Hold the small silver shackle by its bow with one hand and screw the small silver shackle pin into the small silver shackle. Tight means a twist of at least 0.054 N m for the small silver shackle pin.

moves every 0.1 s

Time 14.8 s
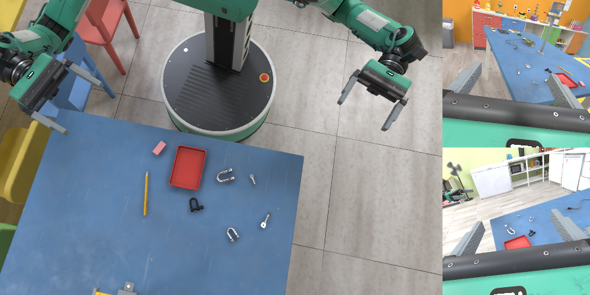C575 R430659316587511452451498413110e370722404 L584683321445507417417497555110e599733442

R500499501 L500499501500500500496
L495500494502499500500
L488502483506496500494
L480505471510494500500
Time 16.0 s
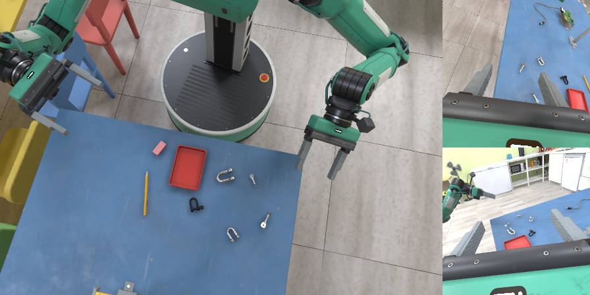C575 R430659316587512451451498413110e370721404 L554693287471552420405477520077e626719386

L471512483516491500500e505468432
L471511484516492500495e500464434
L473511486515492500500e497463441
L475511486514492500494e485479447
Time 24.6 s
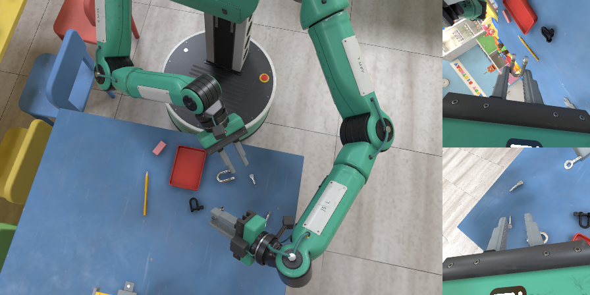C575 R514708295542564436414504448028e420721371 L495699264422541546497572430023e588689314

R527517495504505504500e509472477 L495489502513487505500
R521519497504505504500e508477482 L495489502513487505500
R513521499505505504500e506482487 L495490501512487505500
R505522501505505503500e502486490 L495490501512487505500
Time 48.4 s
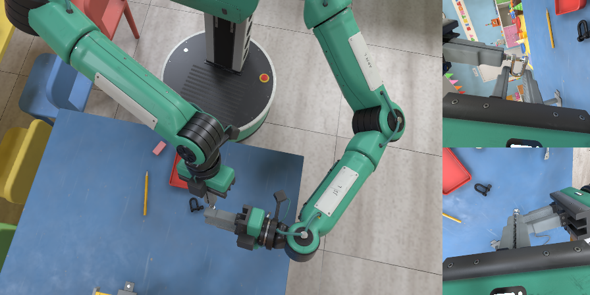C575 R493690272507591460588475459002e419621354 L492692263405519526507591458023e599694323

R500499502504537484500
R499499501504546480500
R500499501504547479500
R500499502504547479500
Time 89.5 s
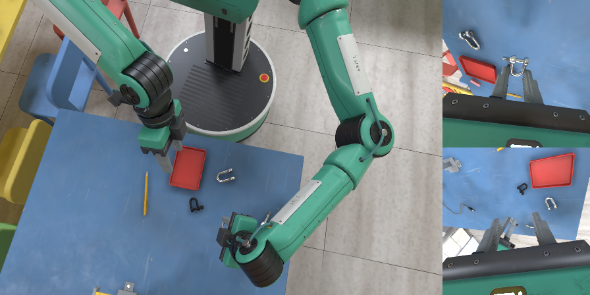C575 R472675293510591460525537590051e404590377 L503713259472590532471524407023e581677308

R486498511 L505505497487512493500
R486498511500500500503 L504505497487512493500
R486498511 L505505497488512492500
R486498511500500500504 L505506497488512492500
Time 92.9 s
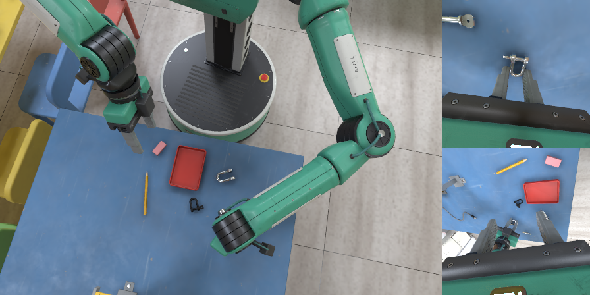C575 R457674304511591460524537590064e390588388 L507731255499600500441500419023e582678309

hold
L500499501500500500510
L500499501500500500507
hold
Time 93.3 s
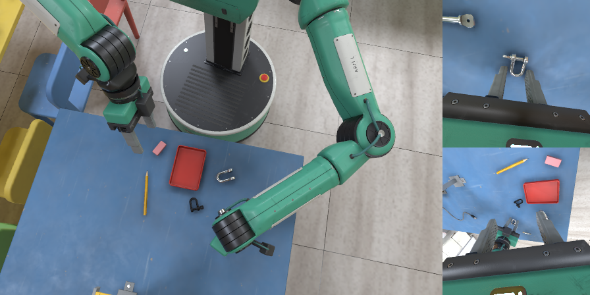C575 R457674304511591460524537590064e390588388 L507731255499600500441500419030e582678309

hold
L500498501500500499508
L500497501
L499493502
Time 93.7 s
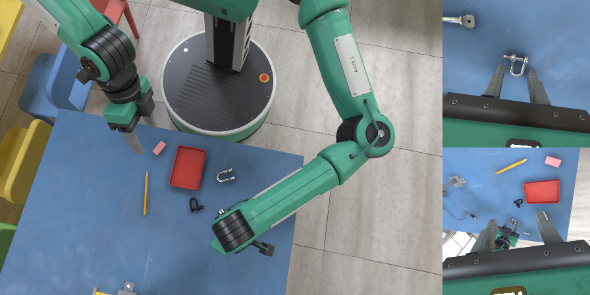C575 R457674304511591460524537590064e390588388 L507731255500600501441501419038e582678309

L499486502
L500479502499500501500
L501472503497500501500
L502468508494500501510
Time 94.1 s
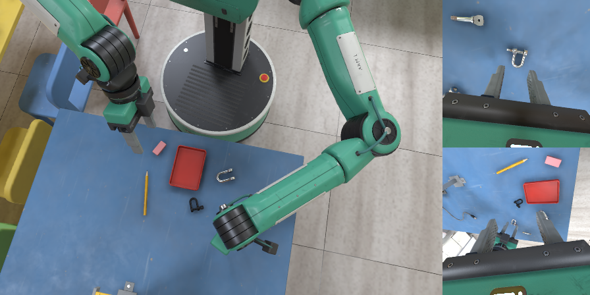C575 R457674304511591460524537590064e390588388 L507721256499600497441497419039e584675309

L503467514489501503500
L505466518485501504508
L505466519483501504500
L504470517485501503505
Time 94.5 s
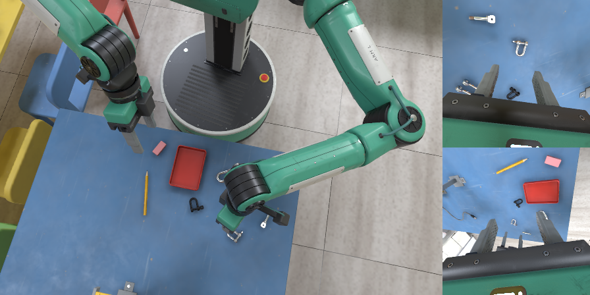C575 R457674305511591460524537590064e390588388 L509707263493596475441476423061e595671313

L503477513489501503500
L501485508494501502500
L500493504
hold
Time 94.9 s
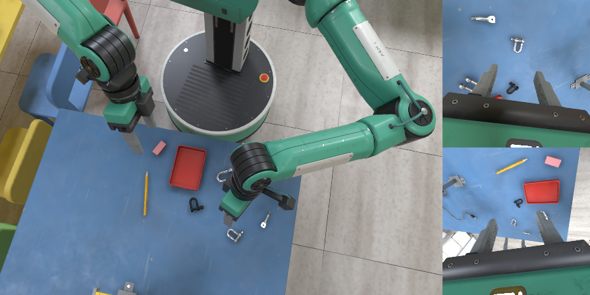C575 R457674304511591460524537590064e390588388 L510702266491594467440468426061e600669315

L499499501500500500500
hold
L500499502
hold
hold
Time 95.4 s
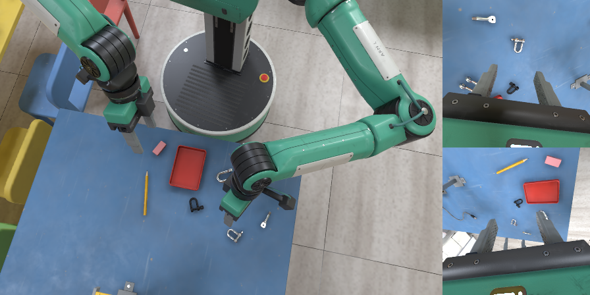C575 R457674304511591460524537590064e390588388 L510702266491594467440468426061e600669315

hold
hold
hold
hold
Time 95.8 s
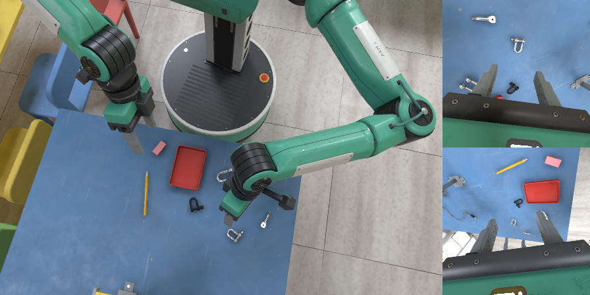C575 R457674304511591460524537590064e390588388 L510702266491594467440468426061e600669315

hold
hold
hold
hold
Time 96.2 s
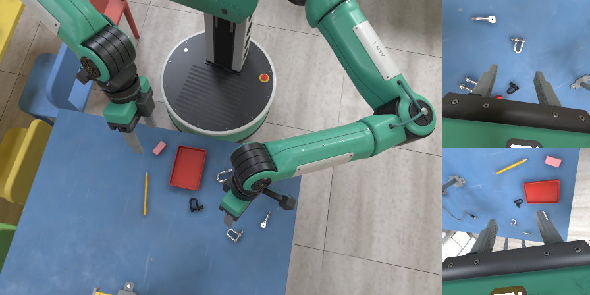C575 R457674304511591460524537590064e390588388 L510702266491594467440468426061e600669315

done
